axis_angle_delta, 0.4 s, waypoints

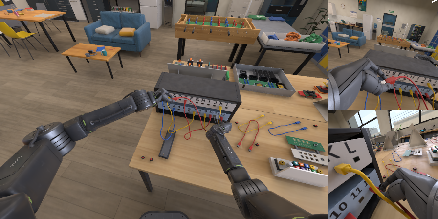R 617 -363 85, 82 -6 -58, -8 -100 0, 0, tips 12 31 104, 14 46 106, 5 37 55, -8 34 50, -18 34 45. L 592 -37 303, 13 -76 -64, -98 -17 0, 3, tips 15 -28 104, 15 -49 105, 5 -38 53, -9 -36 47, -18 -35 43. Base. Head 0 48. Camera 128 0 743, 67 0 -74, 0 -100 0

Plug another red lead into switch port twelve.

right position: 1.7 -0.1 0.1; rotation: 0.15 -0.71 0.69 0.2; thumb: 0.2 1.3 -0.4; index: 0.2 -1.2 -0.5; middle: 0.0 0.0 -0.2; ring: 0.0 0.1 -0.2; little: 0.0 0.1 -0.2
left position: -0.1 0.0 0.0; gripper: 0.1; thumb: 0.2 -1.5 -0.5; index: 0.1 1.5 -0.6; middle: 0.0 0.0 0.0; ring: 0.0 0.1 0.0; little: 0.0 0.0 0.0
base: 0.0 0.0 0.0
